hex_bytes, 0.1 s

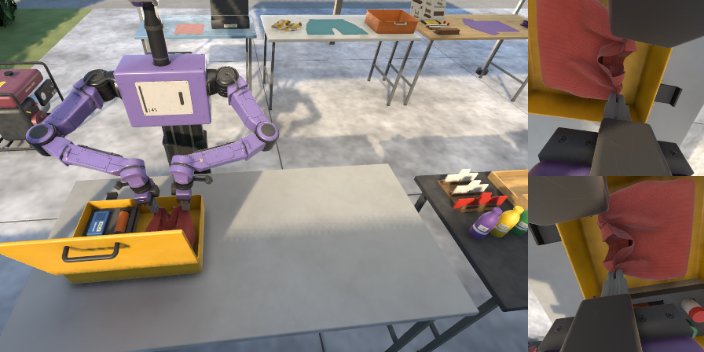R -395 883 710, 11 99 2, 10 1 -99, 3. L -278 881 725, -11 99 0, -10 -1 99, 3. Base. Camera 999, 2 70 71, 100 -3 0

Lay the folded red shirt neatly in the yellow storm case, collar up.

7EA7ED8338107EF802F0B7F480A8337EB7F07FDF1C800800800
